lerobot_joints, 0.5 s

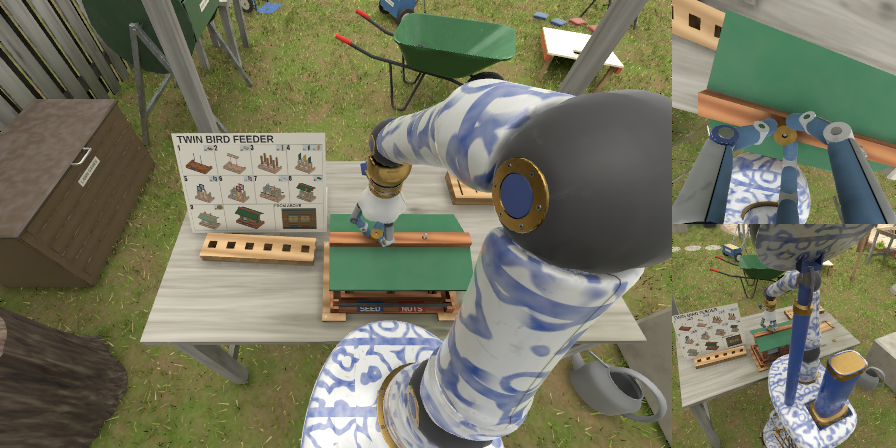R joints -6 6 5 125 -1 49 114, 396 62 1034, 1 0 -100, -21 -98 0, 20, tips 0 -17 146, 18 1 146, -11 16 146. Torso joints 579. Base. Head 0 54. Camera 14 151 1594, 59 0 -81, 0 -100 0
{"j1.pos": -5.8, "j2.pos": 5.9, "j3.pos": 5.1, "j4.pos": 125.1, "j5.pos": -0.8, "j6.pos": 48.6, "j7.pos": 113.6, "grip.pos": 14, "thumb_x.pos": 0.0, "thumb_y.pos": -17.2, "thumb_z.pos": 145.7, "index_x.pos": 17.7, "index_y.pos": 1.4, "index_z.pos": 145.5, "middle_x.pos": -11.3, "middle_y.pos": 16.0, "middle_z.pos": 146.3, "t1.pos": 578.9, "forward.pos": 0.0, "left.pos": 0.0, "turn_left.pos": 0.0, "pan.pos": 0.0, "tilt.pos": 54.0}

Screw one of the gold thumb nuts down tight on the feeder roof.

{"j1.pos": -5.9, "j2.pos": 5.5, "j3.pos": 4.9, "j4.pos": 125.1, "j5.pos": -0.8, "j6.pos": 49.0, "j7.pos": 116.0, "grip.pos": 8, "thumb_x.pos": 0.0, "thumb_y.pos": -18.2, "thumb_z.pos": 145.7, "index_x.pos": 17.8, "index_y.pos": 1.0, "index_z.pos": 145.3, "middle_x.pos": -11.1, "middle_y.pos": 16.3, "middle_z.pos": 146.4, "t1.pos": 579.1, "forward.pos": 0.0, "left.pos": 0.2, "turn_left.pos": 0.0, "pan.pos": 0.1, "tilt.pos": 54.0}
